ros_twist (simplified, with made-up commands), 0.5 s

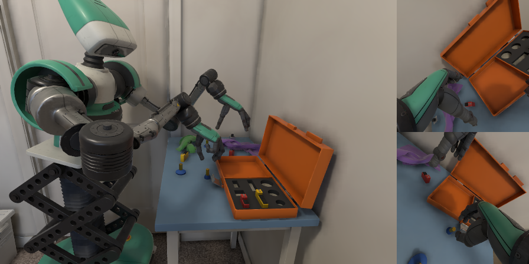R 498 -47 846, -1 0 -100, 99 11 -1, 28, tips 15 26 124, 24 69 125, 7 70 125, -10 40 66, -21 39 59. L 589 98 917, 0 0 -100, -100 0 0, 96, tips 15 12 123, 21 -106 124, 4 -106 125, -13 -107 122, -28 -104 102. Base. Camera 509 -767 1175, -6 95 -31, 100 8 3

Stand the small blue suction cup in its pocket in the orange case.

right_twist: {linear: {x: -0.001, y: 0.000, z: -0.077}, angular: {x: -0.01, y: 0.00, z: -0.11}}
right_gripper: {position: 0.030}
right_thumb: {thumb_x: 0.000, thumb_y: 0.000, thumb_z: 0.000}
right_index: {index_x: 0.000, index_y: 0.000, index_z: 0.000}
right_middle: {middle_x: 0.000, middle_y: 0.000, middle_z: 0.000}
right_ring: {ring_x: 0.000, ring_y: 0.000, ring_z: 0.000}
right_little: {little_x: 0.000, little_y: 0.000, little_z: 0.000}
left_twist: {linear: {x: 0.000, y: 0.000, z: 0.000}, angular: {x: 0.00, y: 0.00, z: 0.00}}
left_gripper: {position: 0.096}
left_thumb: {thumb_x: 0.000, thumb_y: 0.000, thumb_z: 0.000}
left_index: {index_x: 0.000, index_y: 0.000, index_z: 0.000}
left_middle: {middle_x: 0.000, middle_y: 0.000, middle_z: 0.000}
left_ring: {ring_x: 0.000, ring_y: 0.000, ring_z: 0.000}
left_little: {little_x: 0.000, little_y: 0.000, little_z: 0.000}
cmd_vel: {linear: {x: 0.000, y: 0.000}, angular: {z: 0.000}}
